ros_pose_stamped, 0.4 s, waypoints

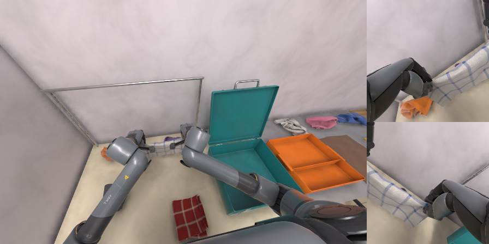R 511 -89 171, 17 0 -99, 99 0 17, 0, tips 17 41 122, 24 55 124, 6 54 124, -13 50 120. L 512 127 170, 18 0 -98, -98 -1 -18, 0, tips 17 -41 122, 24 -56 124, 6 -56 124, -13 -50 121. Base. Head -10 45. Camera 130 -14 682, 70 -12 -71, -17 -98 0
right_pose: {position: {x: 0.5113, y: -0.0892, z: 0.1710}, orientation: {x: 0.703, y: 0.706, z: 0.062, w: 0.060}}
right_gripper: {position: 0.0000}
right_thumb: {thumb_x: 0.0167, thumb_y: 0.0414, thumb_z: 0.1224}
right_index: {index_x: 0.0242, index_y: 0.0549, index_z: 0.1242}
right_middle: {middle_x: 0.0056, middle_y: 0.0536, middle_z: 0.1244}
right_ring: {ring_x: -0.0128, ring_y: 0.0497, ring_z: 0.1199}
left_pose: {position: {x: 0.5120, y: 0.1267, z: 0.1702}, orientation: {x: -0.708, y: 0.700, z: -0.065, w: 0.063}}
left_gripper: {position: 0.0000}
left_thumb: {thumb_x: 0.0173, thumb_y: -0.0415, thumb_z: 0.1219}
left_index: {index_x: 0.0243, index_y: -0.0562, index_z: 0.1244}
left_middle: {middle_x: 0.0056, middle_y: -0.0555, middle_z: 0.1237}
left_ring: {ring_x: -0.0128, ring_y: -0.0496, ring_z: 0.1206}
base: {forward: 0.0000, left: 0.0000, turn_left: 0.000}
head: {pan: -0.174, tilt: 0.786}

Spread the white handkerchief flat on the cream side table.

right_pose: {position: {x: 0.5014, y: -0.0890, z: 0.1461}, orientation: {x: 0.703, y: 0.706, z: 0.064, w: 0.064}}
right_thumb: {thumb_x: 0.0184, thumb_y: 0.0505, thumb_z: 0.1193}
right_index: {index_x: 0.0242, index_y: 0.0483, index_z: 0.1217}
right_middle: {middle_x: 0.0056, middle_y: 0.0515, middle_z: 0.1233}
right_ring: {ring_x: -0.0129, ring_y: 0.0497, ring_z: 0.1198}
left_pose: {position: {x: 0.5010, y: 0.1266, z: 0.1457}, orientation: {x: -0.705, y: 0.704, z: -0.059, w: 0.064}}
left_thumb: {thumb_x: 0.0183, thumb_y: -0.0485, thumb_z: 0.1196}
left_index: {index_x: 0.0243, index_y: -0.0504, index_z: 0.1221}
left_middle: {middle_x: 0.0056, middle_y: -0.0538, middle_z: 0.1230}
left_ring: {ring_x: -0.0130, ring_y: -0.0503, ring_z: 0.1206}
base: {forward: -0.0001, left: 0.0000, turn_left: 0.000}
